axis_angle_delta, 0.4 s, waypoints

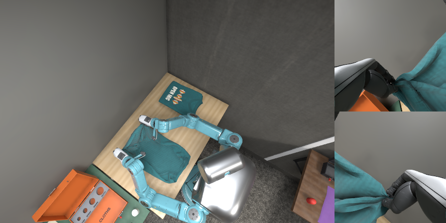R 663 -30 328, 37 1 -93, 93 3 37, 0, tips 15 28 124, 20 43 123, 4 44 124. L 656 213 328, 37 1 -93, -93 -4 -37, 0, tips 16 -34 124, 21 -50 126, 4 -47 125. Base. Camera 279 205 1385, 25 -34 -91, -83 -55 -2

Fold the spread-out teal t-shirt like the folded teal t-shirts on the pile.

right position: -2.8 -0.1 5.8; rotation: 0.12 -0.99 0.00 3.4; gripper: 0.0; thumb: 0.5 4.1 -1.9; index: -0.3 -2.2 -1.4; middle: 0.1 -1.0 -0.7
left position: -2.9 0.0 5.8; rotation: 0.06 -1.00 0.01 3.4; thumb: 0.5 -4.1 -2.2; index: -0.4 2.9 -1.6; middle: 0.2 1.4 -0.9
base: 0.0 0.0 0.0
